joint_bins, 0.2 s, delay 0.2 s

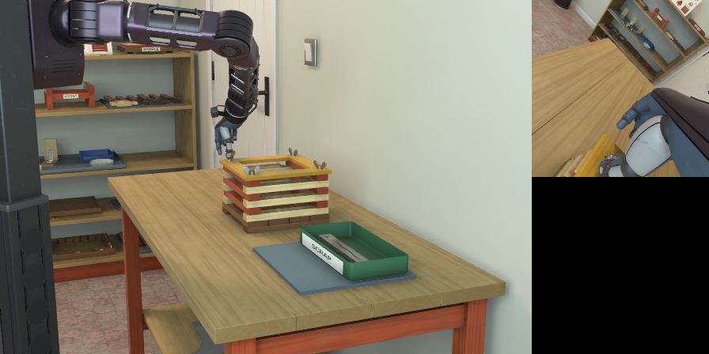R joints 85 60 -121 96 122 -23 -55, 464 -211 167, 1 3 -100, 47 88 3, 26, tips 11 12 104, 13 65 105, 5 36 62, -8 34 56, -18 32 50. Torso joints 796. Base. Camera -1029 -1426 544, 79 57 -23, 58 -81 -1

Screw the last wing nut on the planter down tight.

155 113 89 135 71 152 215 40 129 129 128 128 128 128 128 128 128 128 128 128 128 128 128 123 128 128 128
